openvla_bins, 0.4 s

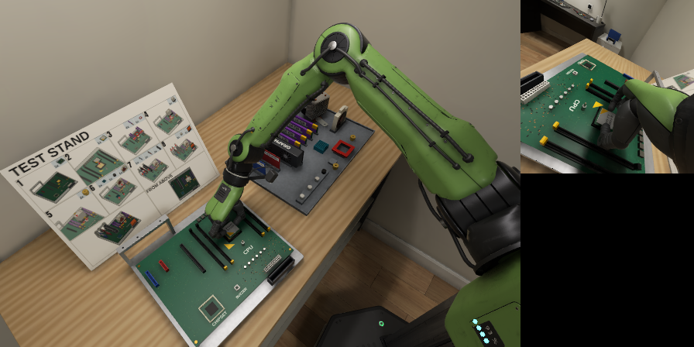R -78 145 777, 9 72 69, -71 53 -47, 16, tips 16 25 107, 18 67 107, 6 45 63, -10 43 56. Base. Camera 730, 0 -63 -78

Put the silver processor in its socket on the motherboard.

128 128 126 132 142 120 3 128 128 128 128 128 128 128 128 128 128 128 128 128 128 128
